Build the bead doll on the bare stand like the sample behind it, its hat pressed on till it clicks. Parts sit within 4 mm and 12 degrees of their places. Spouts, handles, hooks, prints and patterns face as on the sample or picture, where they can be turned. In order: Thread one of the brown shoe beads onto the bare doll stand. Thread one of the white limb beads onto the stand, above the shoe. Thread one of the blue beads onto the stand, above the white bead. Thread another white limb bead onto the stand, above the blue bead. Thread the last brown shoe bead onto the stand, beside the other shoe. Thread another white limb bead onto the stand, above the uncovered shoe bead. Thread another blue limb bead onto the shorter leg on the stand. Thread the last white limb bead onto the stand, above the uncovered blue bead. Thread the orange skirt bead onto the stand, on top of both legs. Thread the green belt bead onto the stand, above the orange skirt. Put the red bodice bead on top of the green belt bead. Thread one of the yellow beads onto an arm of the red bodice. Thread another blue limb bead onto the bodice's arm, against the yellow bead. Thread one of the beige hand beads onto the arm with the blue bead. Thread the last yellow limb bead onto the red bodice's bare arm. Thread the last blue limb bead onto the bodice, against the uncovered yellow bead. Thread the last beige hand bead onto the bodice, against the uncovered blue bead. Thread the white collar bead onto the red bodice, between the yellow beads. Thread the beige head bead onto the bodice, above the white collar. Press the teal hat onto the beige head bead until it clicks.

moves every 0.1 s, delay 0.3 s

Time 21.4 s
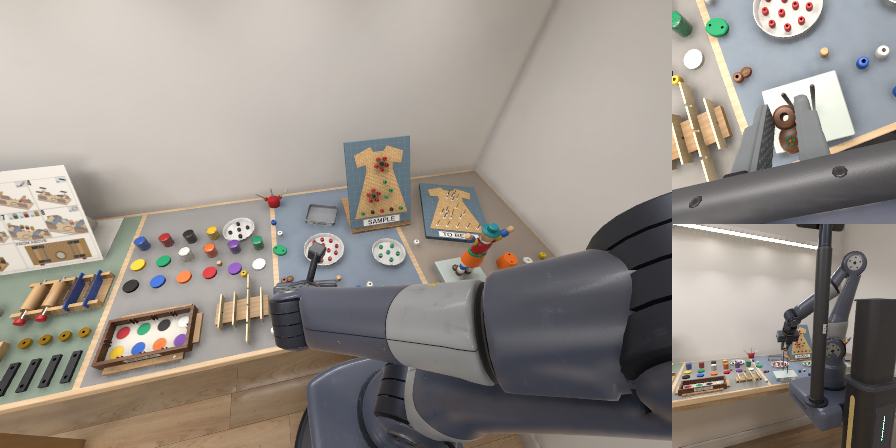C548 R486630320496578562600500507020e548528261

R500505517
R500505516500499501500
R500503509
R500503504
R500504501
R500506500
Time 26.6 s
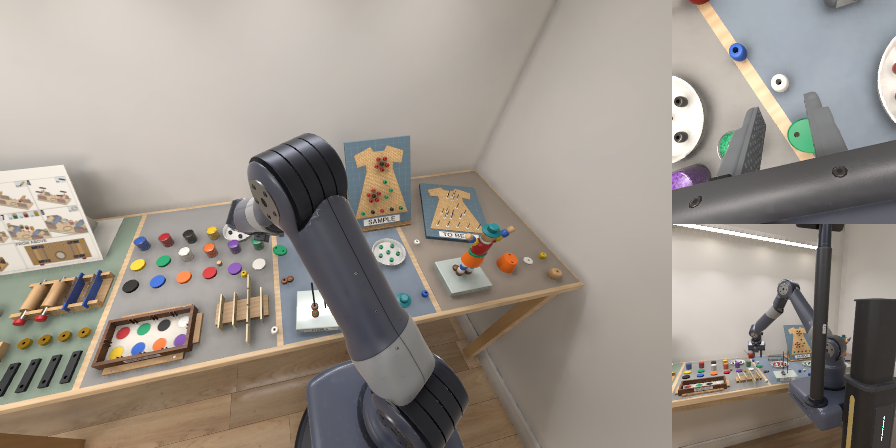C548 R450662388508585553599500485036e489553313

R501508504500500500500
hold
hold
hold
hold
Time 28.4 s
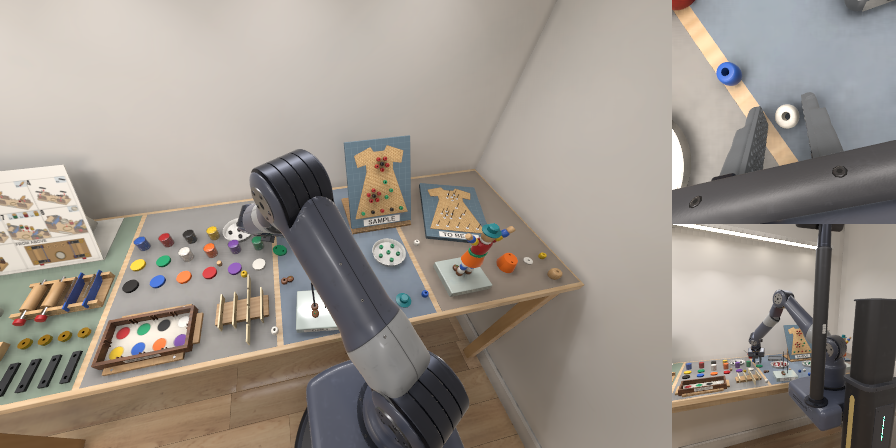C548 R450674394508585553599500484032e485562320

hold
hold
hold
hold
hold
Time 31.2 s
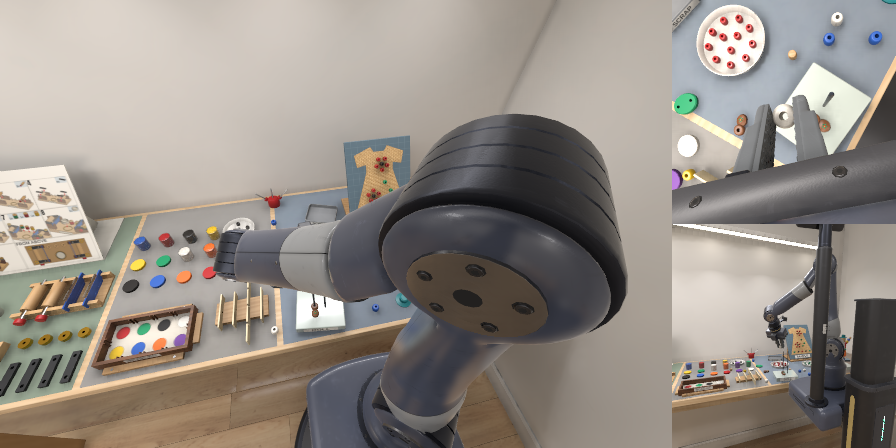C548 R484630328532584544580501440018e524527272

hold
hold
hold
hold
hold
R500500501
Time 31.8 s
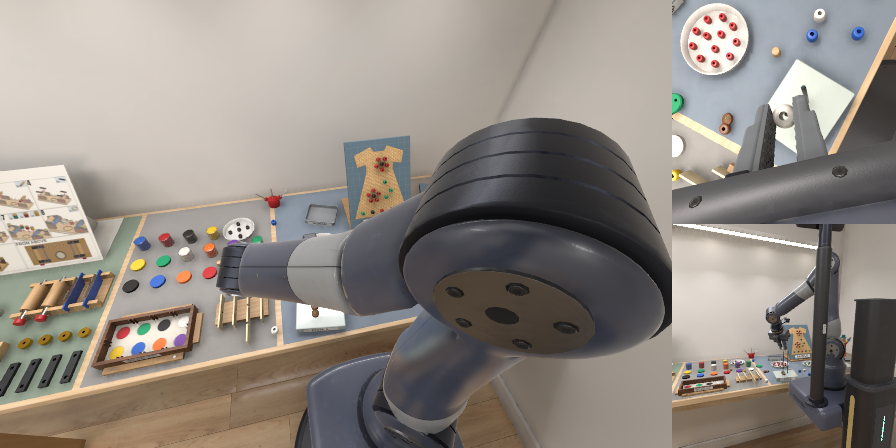C548 R486632325533584543579500439018e525527271

hold
hold
R501500500
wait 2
R502502501
R502503502
R502504502
R502505501
R501507500
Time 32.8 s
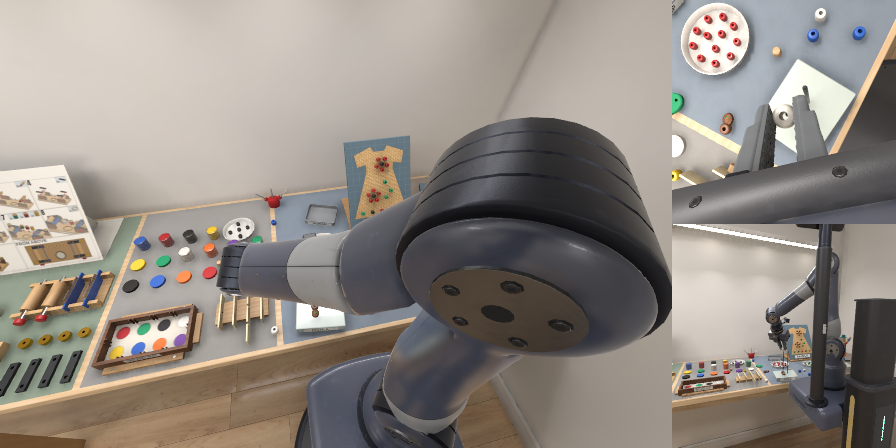C548 R486632326533584543580500439018e524527272

R500509500
R500512500
R501516500
R501525500
R501532500
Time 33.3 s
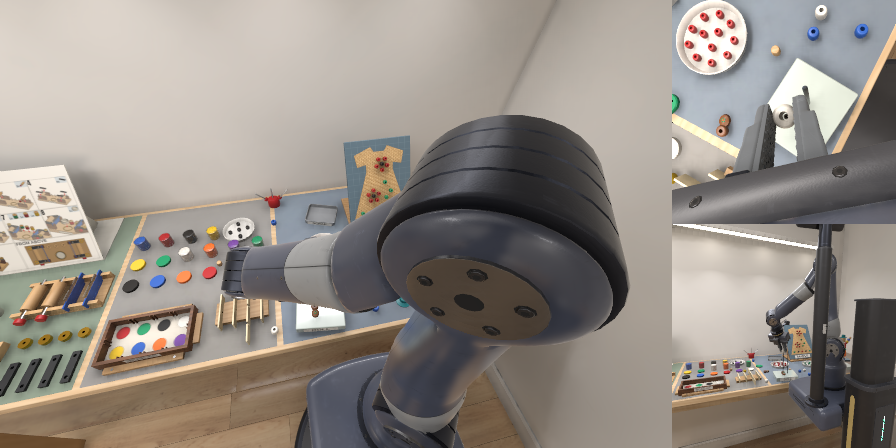C548 R486636326533584543579500439018e521528273

R500535500
R500536500500499500500
R500533500
R500527500
R501520500
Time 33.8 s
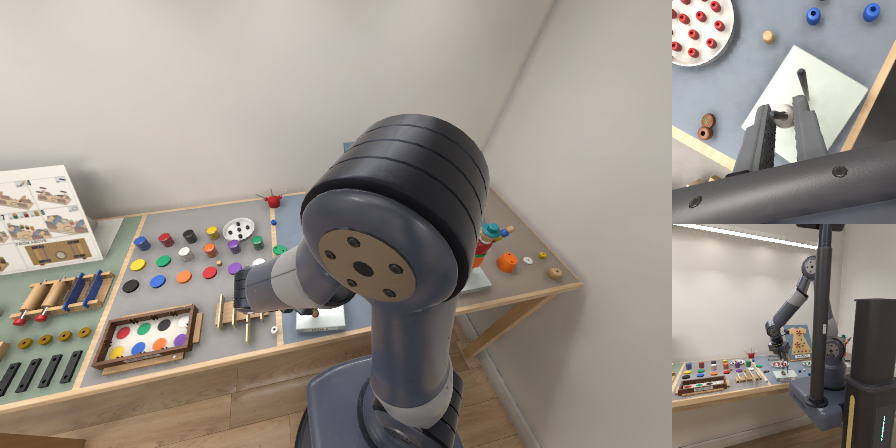C548 R486652326533584544580500439018e506532281

R501513500500500500510
R501507500500500500507
hold
hold
hold
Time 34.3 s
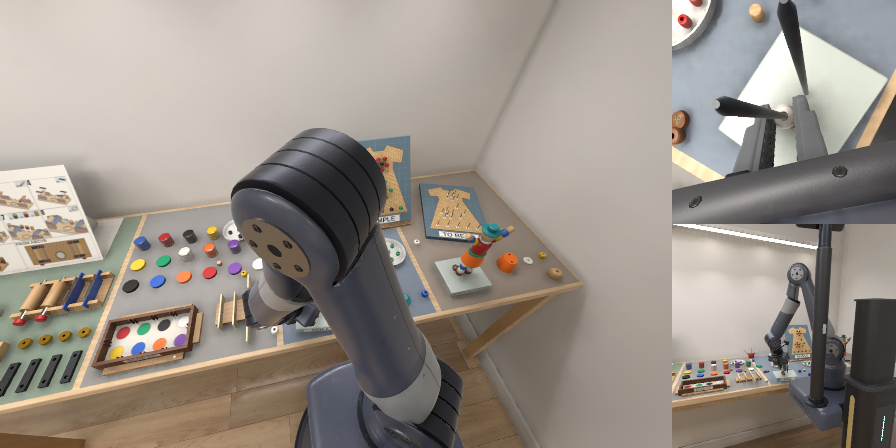C548 R486665326533584544580500440024e496537286

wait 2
R500493498
R498486497
R496478495500501500500
R495470492500502500511
R492459488500505501500
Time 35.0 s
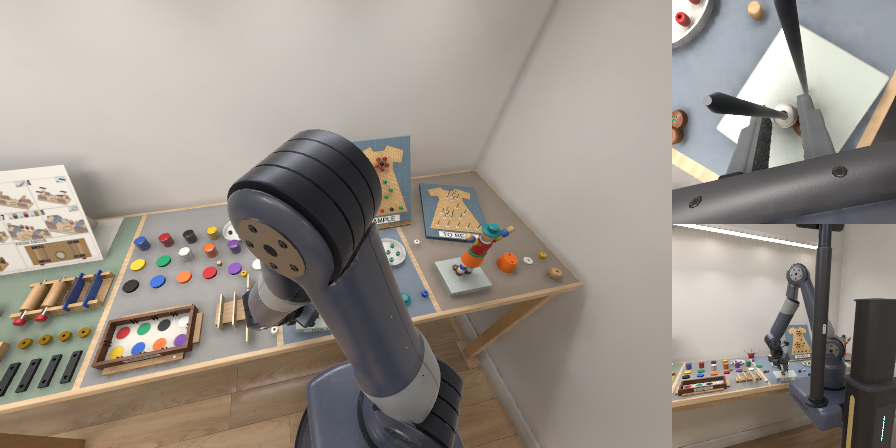C548 R486663326533584544580500440025e499535284

R492450486499508502500
R505448487499510502500
R522452491499512501500
R542471500498513501500
R557490509499513501500
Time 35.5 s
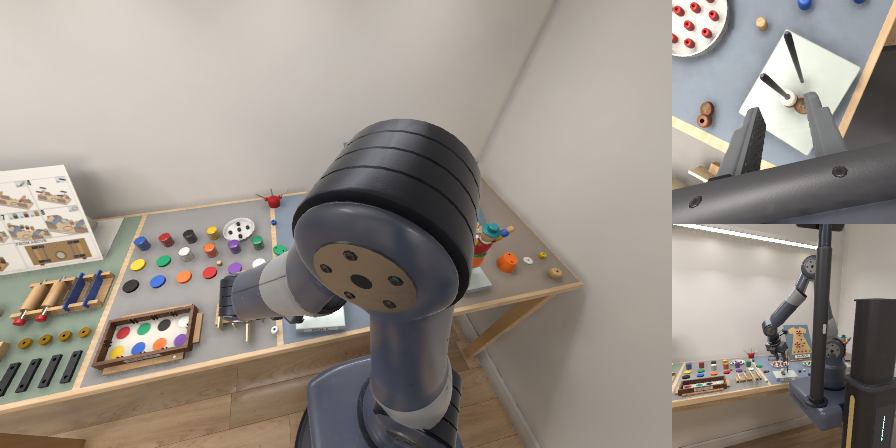C548 R482641320535585540574501433036e518528273

R562505513499513500500
R562514515499513500500
R561519516500513499500
R559521516501513499500
R560523516500513499500
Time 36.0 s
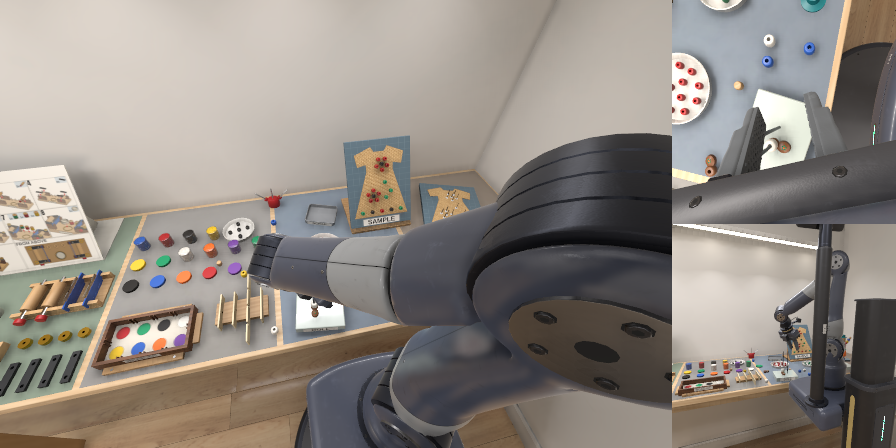C548 R508633323541587529556501417036e535527266

R559524516500513499500
R557526516501513498500
R555529515501513498500
R551531514501512498500
R545532512501510498500
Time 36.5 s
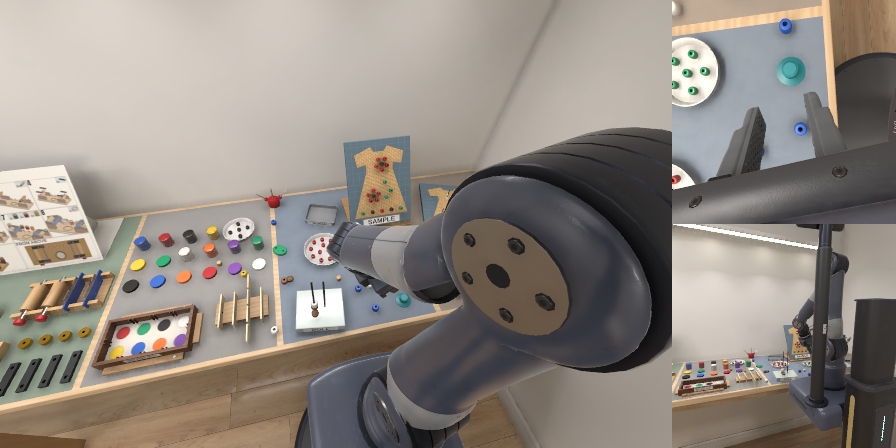C548 R540645333547586518534500406036e530527277

R534532509500507498500
R522529506500504499500
R512523503
R505517501
R501509500
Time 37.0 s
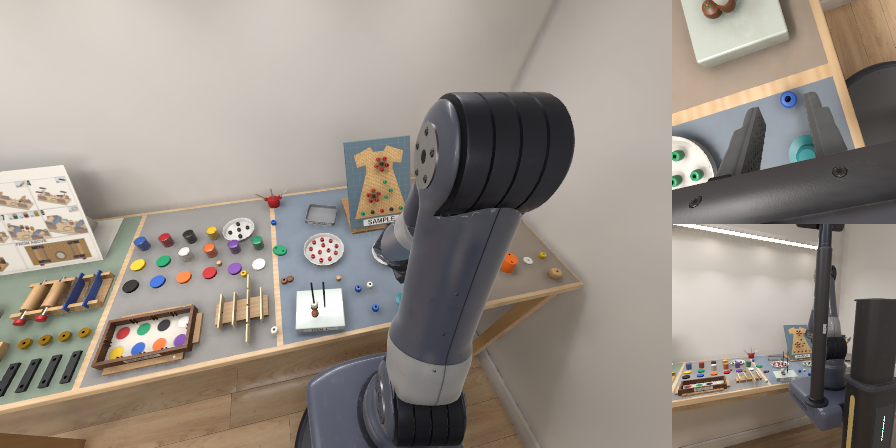C548 R563662340552585509517500401036e533534304

hold
hold
R501506499
R502512499501500500496
R501514499
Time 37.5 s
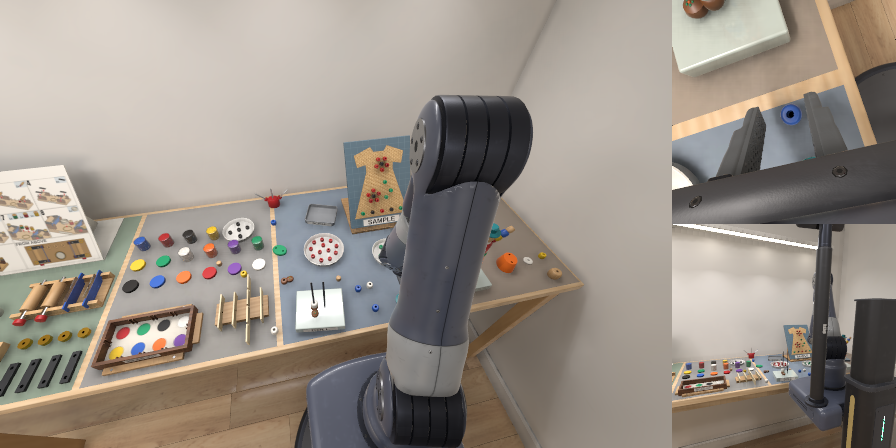C548 R565668340553585509516500401036e534537310

R500513499
R500508499
hold
hold
R501500500500500500479
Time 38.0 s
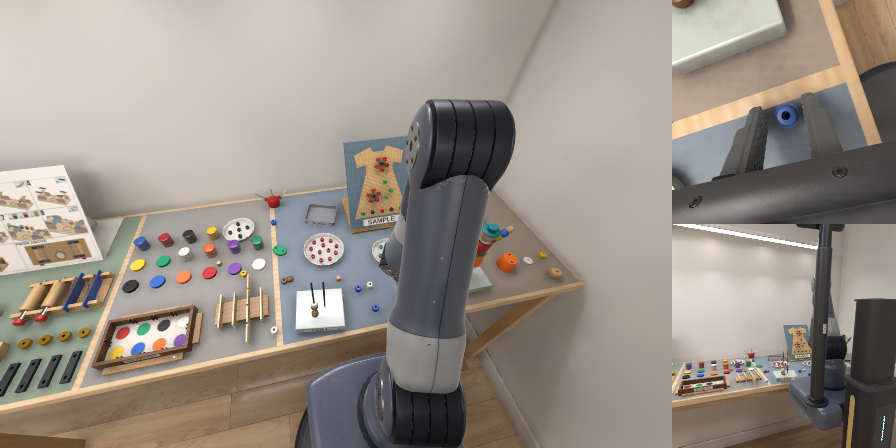C548 R566674340553585509516501401032e535542317

hold
hold
R500500500
hold
hold
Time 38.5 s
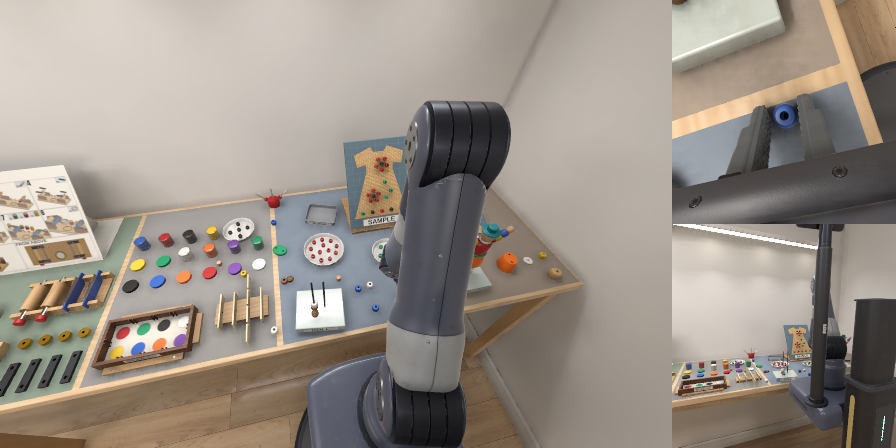C548 R566674340553584509516501401019e535542317

R500500500500500500492
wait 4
R500493499
R500486499
R498478499
R493471498500501500500
R482462496
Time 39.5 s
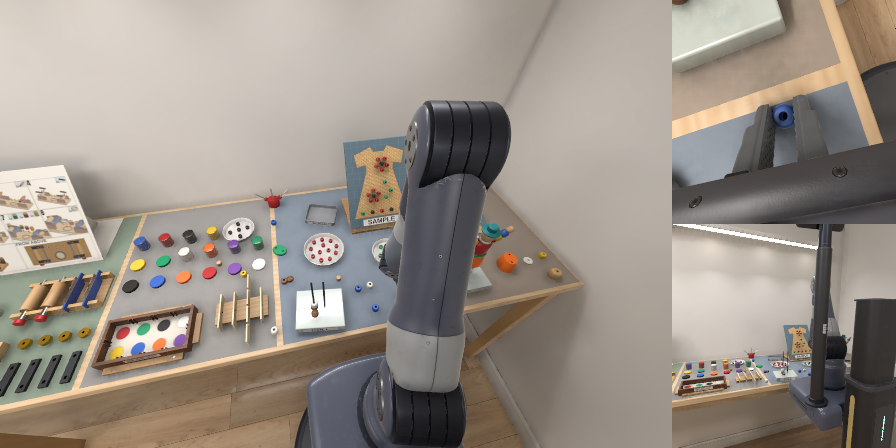C548 R566672340553584510516501401019e535539313

R471458494500501499500
R460459493500502499500
R452463492
R448469491499502500500
R445472491
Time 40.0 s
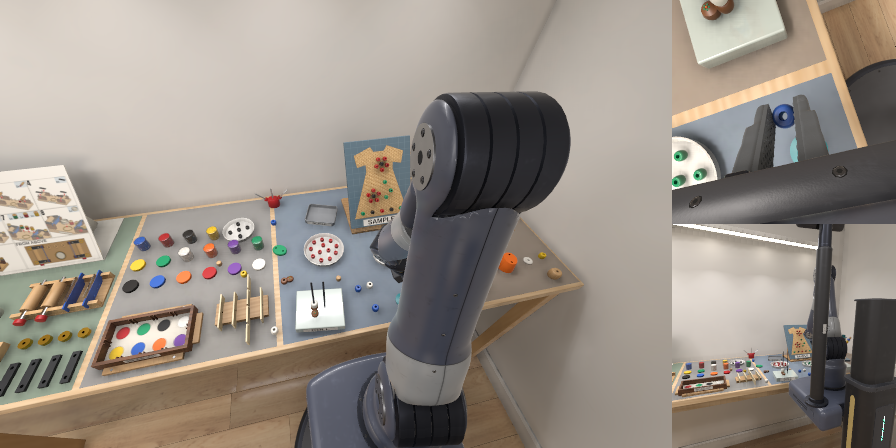C548 R555653338554584509515501401019e529529289

R444476492500502500500
R444479491500502500500
R441480491500502500500
R442482491500502500500
R442484492500502500500
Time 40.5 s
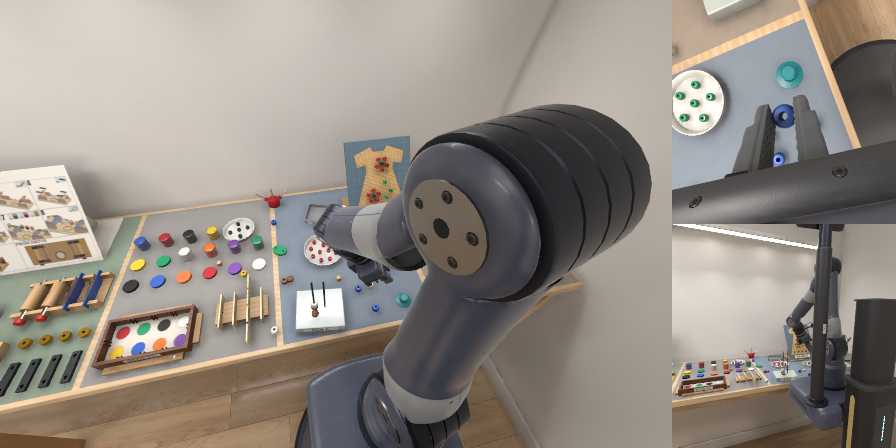C548 R525637332554584508512501401019e526527277

R446488492500502500500
R456496494
R466503496500501500500
R479509498
R491511499
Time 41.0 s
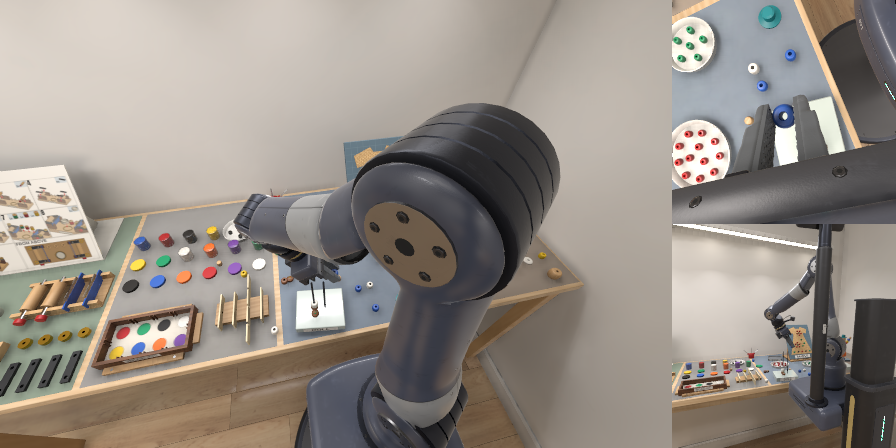C548 R495629326555584506509501400019e516529280

R498507500
hold
R501500500
hold
R501500500
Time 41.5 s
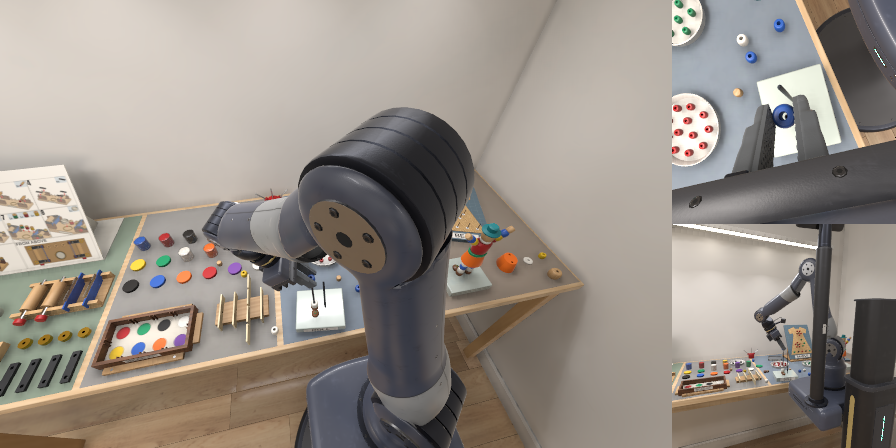C548 R487632325555583506509501400019e510531283

R501501500
R501503501
R501505501
R501507500
R501511500
R501515500
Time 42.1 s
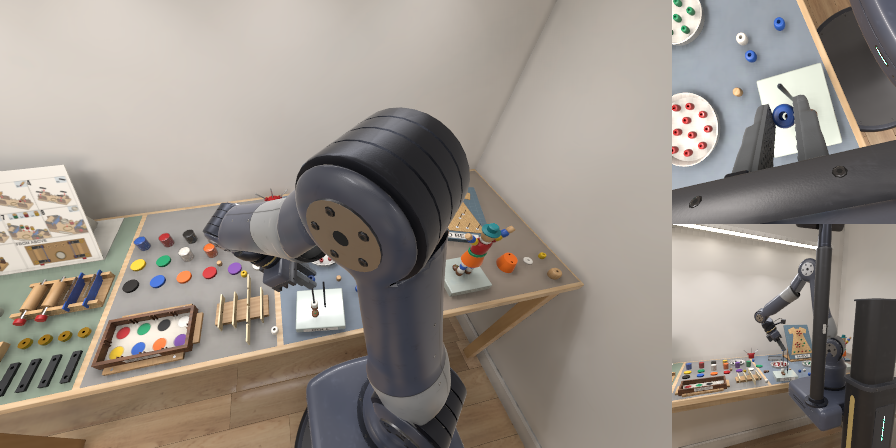C548 R487634325555584506509501400019e509531284

R501522500
R501527500
R500532500
R500532500
R501528500
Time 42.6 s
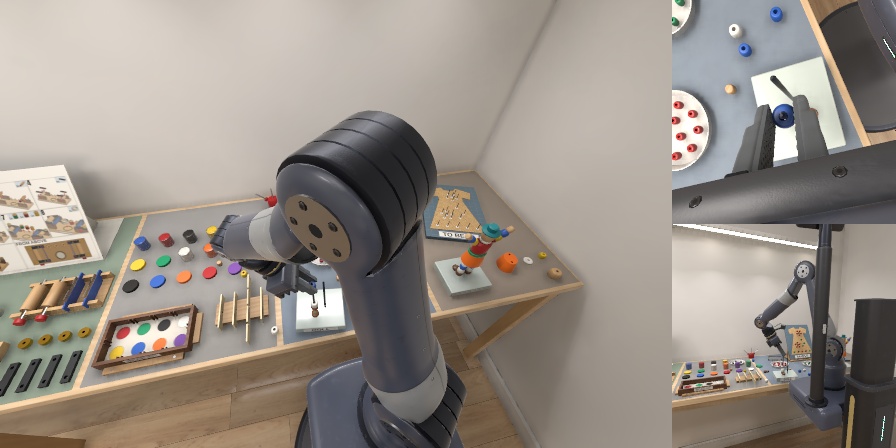C548 R487644325555583506509501400019e504534288

R501523500
R501517500
R500511500500500500510
R501506499500500500507
hold
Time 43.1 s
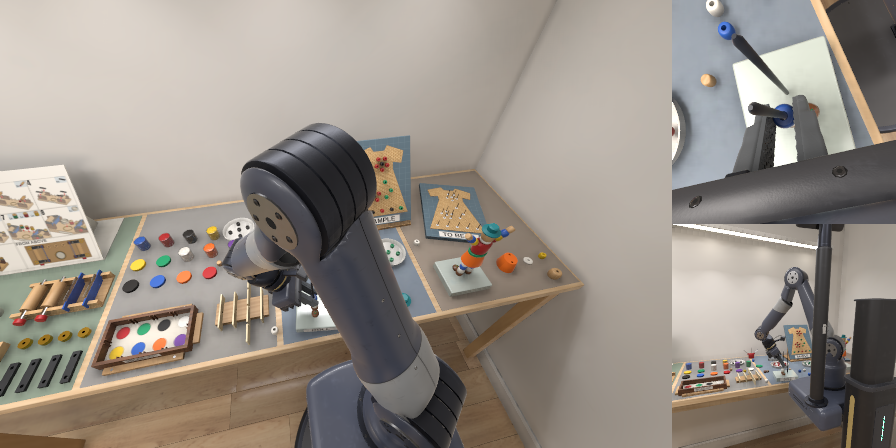C548 R487659325555583506509501400018e495540294

hold
R501499500
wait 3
R499493500
R497486500
R494477499
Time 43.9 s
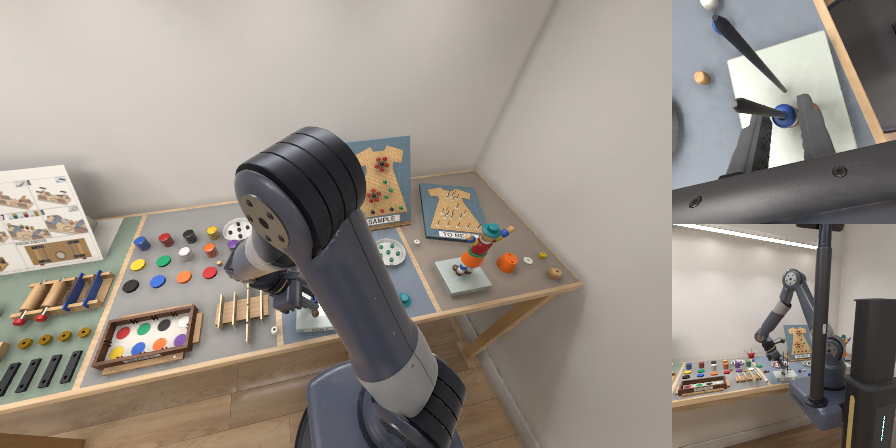C548 R487660325555583506509501400025e494540295

R491469499500500501511
R486458499
R485452501500499502500
R497458516500498502500
R513470532499499502500
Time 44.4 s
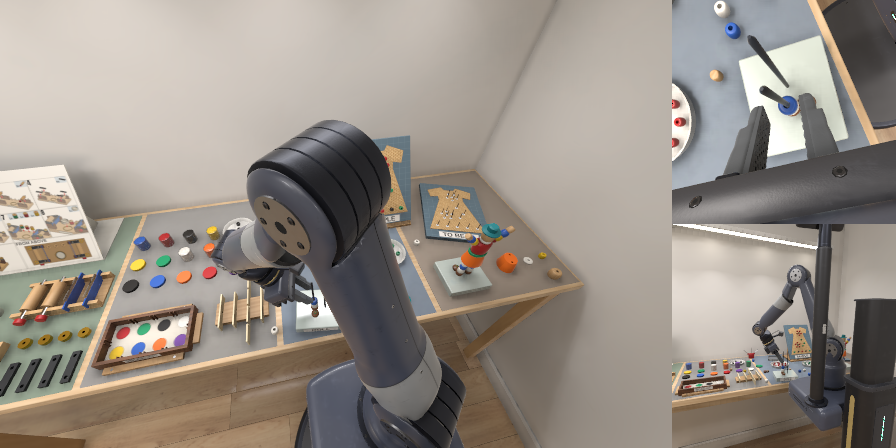C548 R482646325554584506509501400036e500535289

R529493540499499502500
R542511540500498502500
R552520530500498502500
R557522518500498502500
R560524507
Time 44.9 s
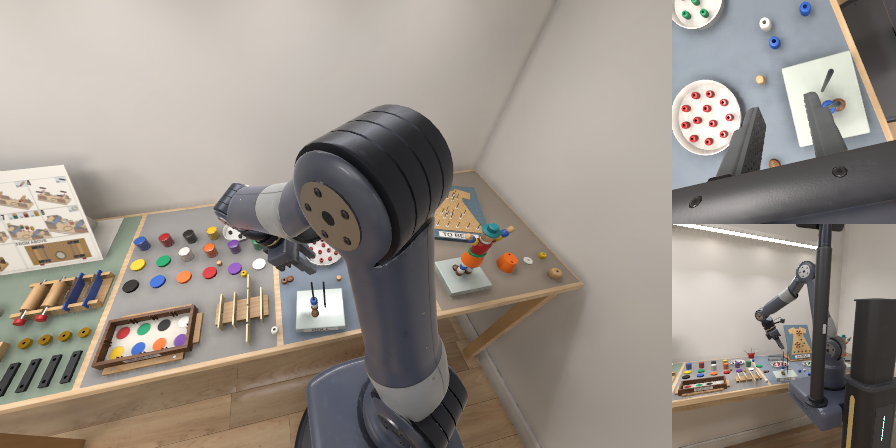C548 R490635341550586506511501401036e510533290

R557527500501498502500
R548536497500498502500
R536544496500498502500
R521543497
R510535498
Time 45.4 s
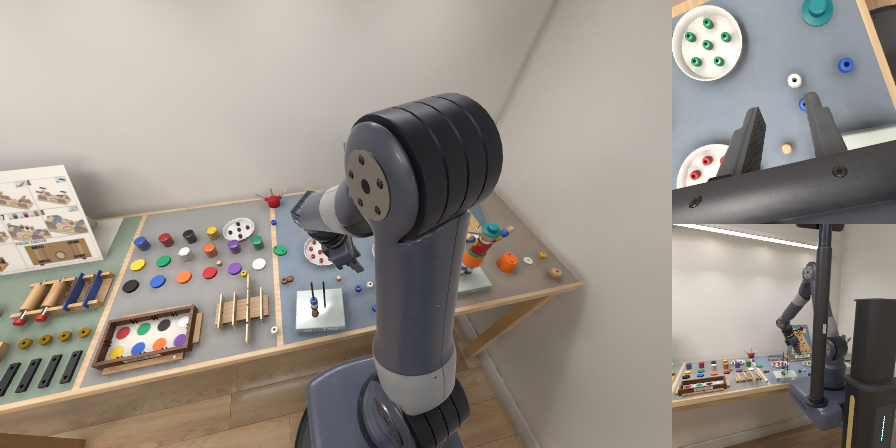C548 R520650346547588507514501401036e518532295

R504526499
R502518499
R501509499500500501500
hold
hold
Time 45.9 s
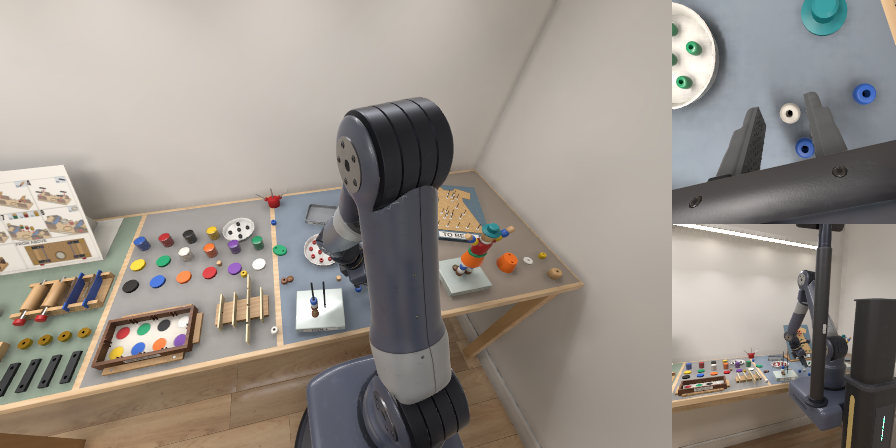C548 R526668346546589508515501401036e515539308

hold
R500505500
R499511500500500500496
R499513499
R500512499
hold
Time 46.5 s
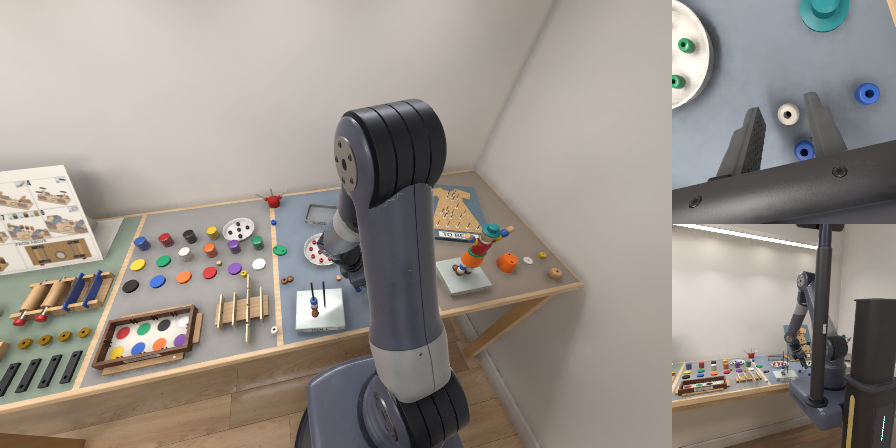C548 R526670346545589508515501401036e513540311

R501502500
hold
R501500500500499500479
hold
R500499499500500500500
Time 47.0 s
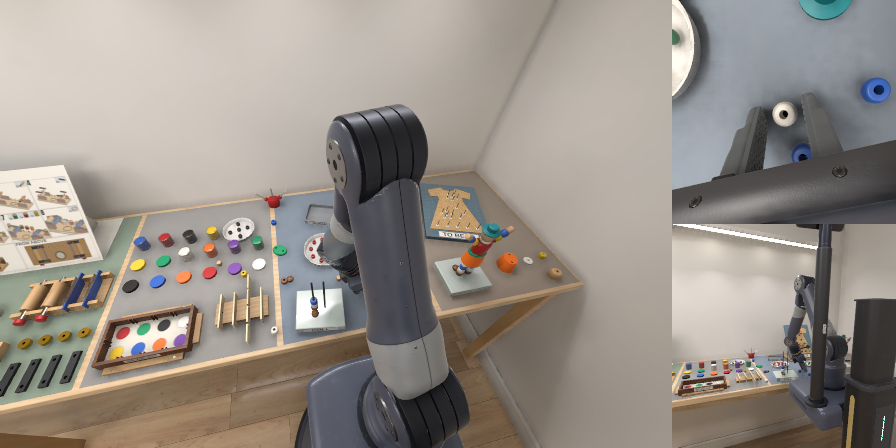C548 R526674345545589508515501401032e512543314

hold
hold
R501500500500500500491
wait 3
R501493500
R501485499
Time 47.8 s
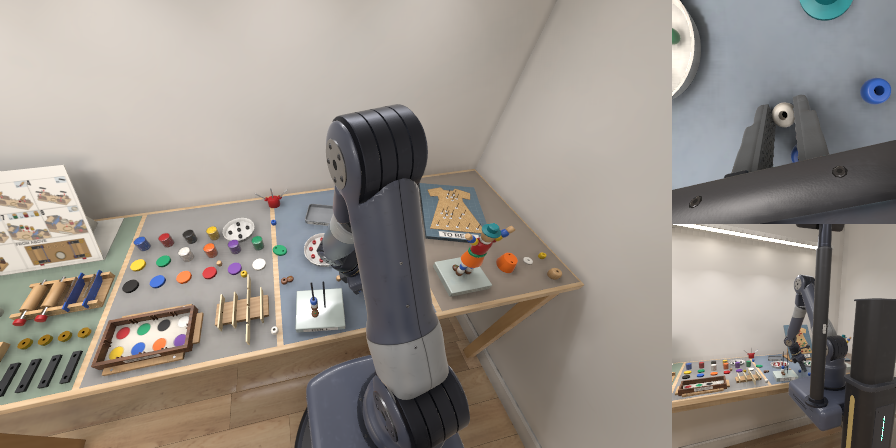C548 R526674345545589508516501401019e512542314

R500476498500503501500
R498468498500506501500
R494458496500511501500
R488449492500516501500
R479447488500519501500
R470448484500520501500
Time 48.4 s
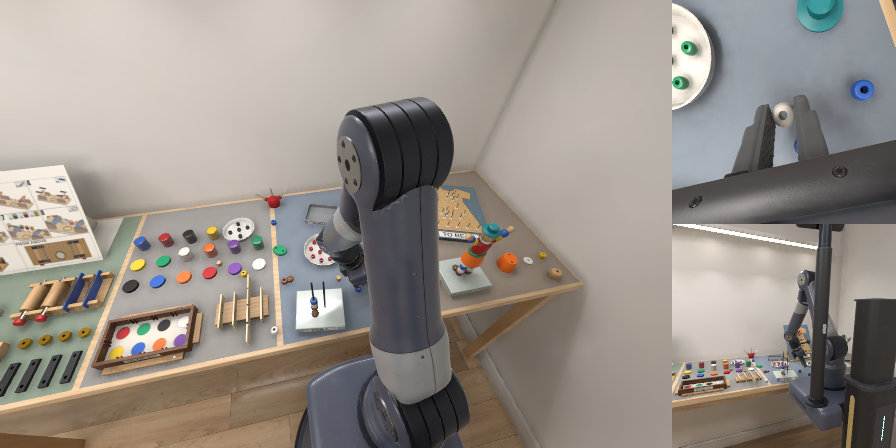C548 R525662345545589505509501400019e518535301

R460455479500521501500
R453463476499521500500
R451473476498520499500
R451480477499519499500
R459492480499515499500
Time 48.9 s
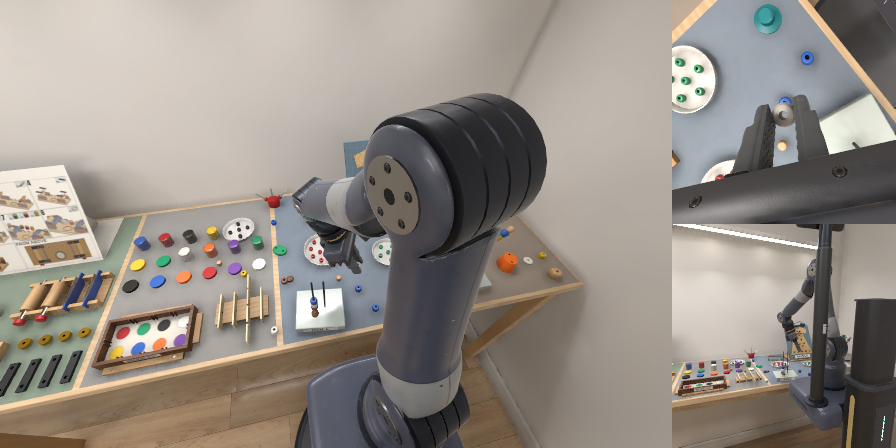C548 R509635336542590490473502404019e521529285

R469502484499510499500
R482510491499505500500
R492512497500502500500
R498509499
hold
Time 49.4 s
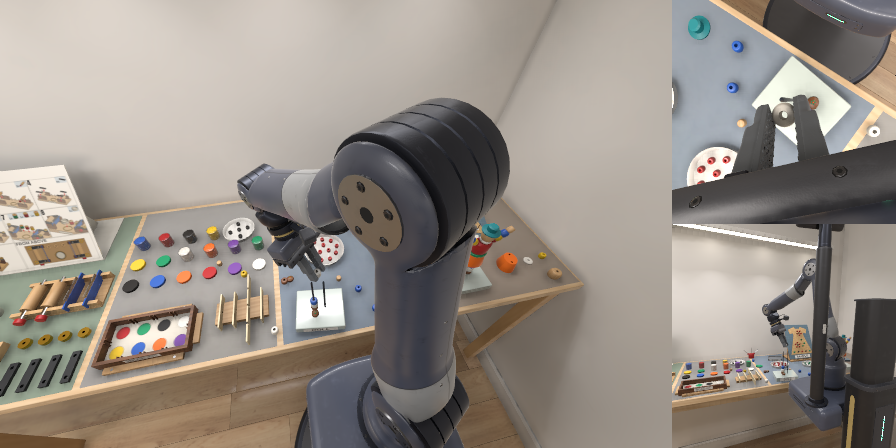C548 R487629325540589478449501414019e514531287

hold
hold
hold
R502501500
R502503500
R501506500
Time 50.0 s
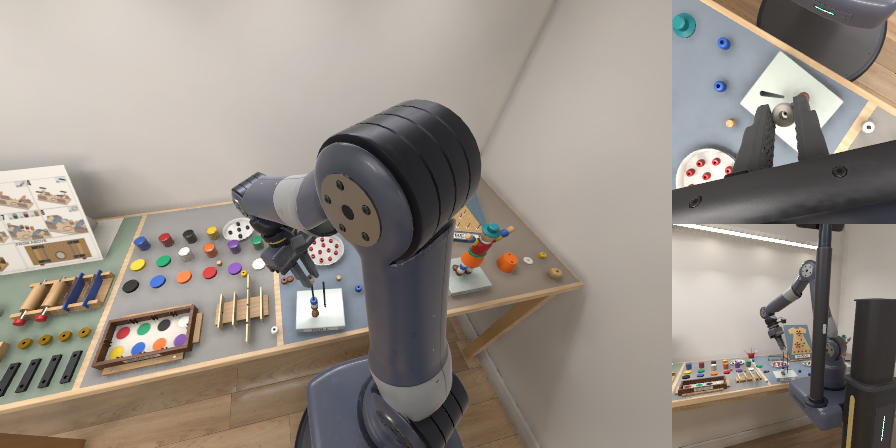C548 R486633324539589478448501414019e513531288

R501508500
R501512500
R501517500
R501525500
R501532500
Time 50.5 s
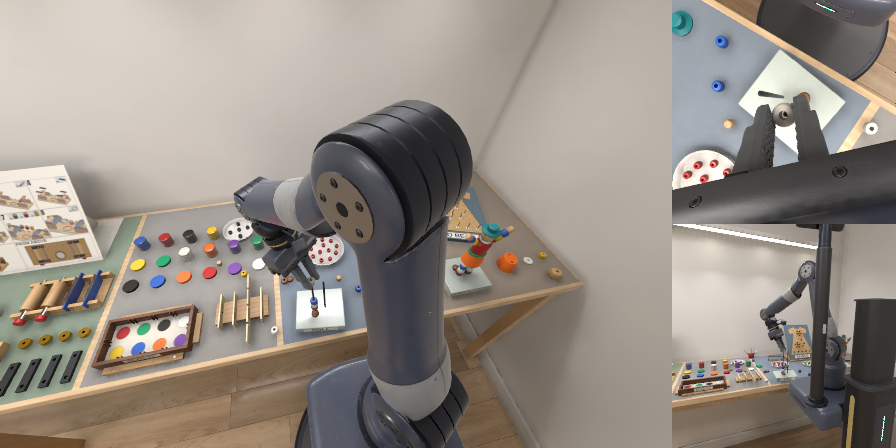C548 R486637324540589478448501414019e511532290

R500532500
R500527500
R500521500
R501514500500500501510
R501506500500500501506
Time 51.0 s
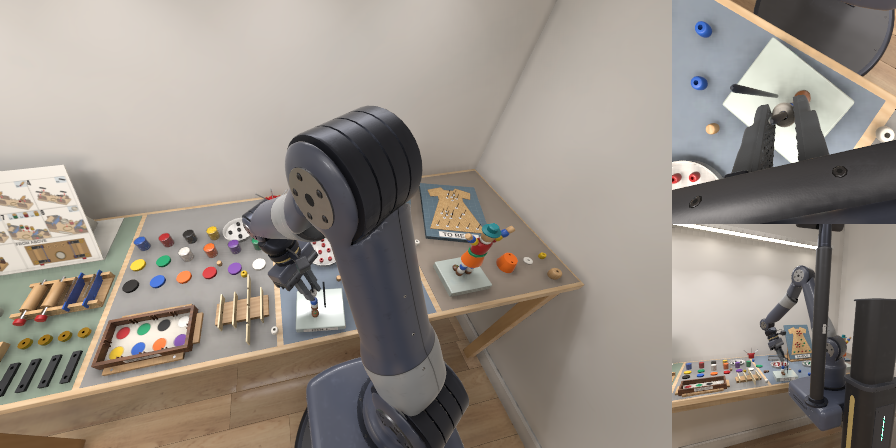C548 R486652325540589477449501414019e504537297

R501502500
hold
hold
R501499499
hold
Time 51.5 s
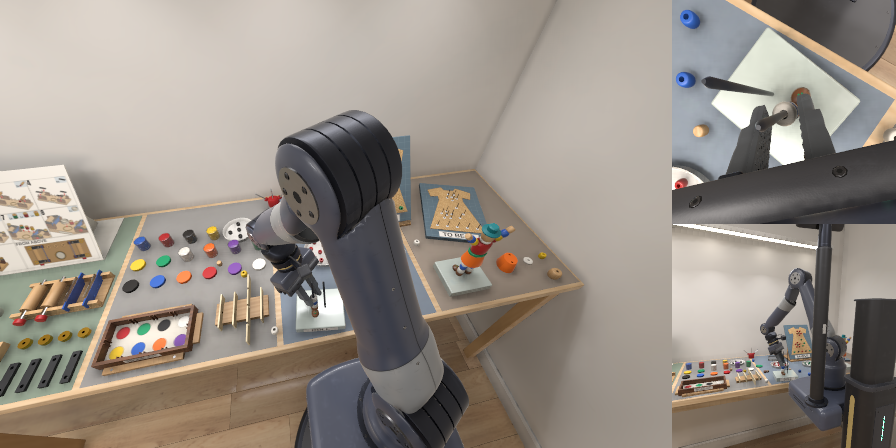C548 R486656325539589477448501414025e502538299

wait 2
R500493501
R497487503
R492485507500503500500
R486487514499507500528
R478500524499514499500
R471514532498521499500
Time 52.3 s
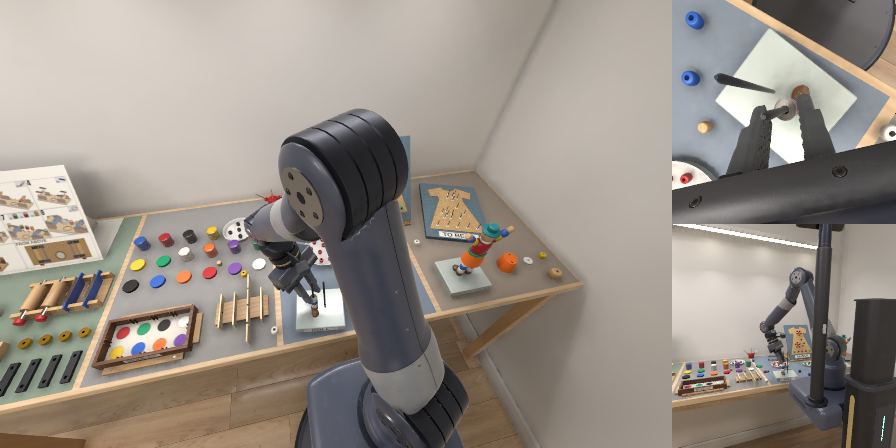C548 R484652326539589477447501415025e503538298

R469523535497524498500
R470527533497524498500
R476528527497521498500
R484524517498515498500
R491519509499508499500
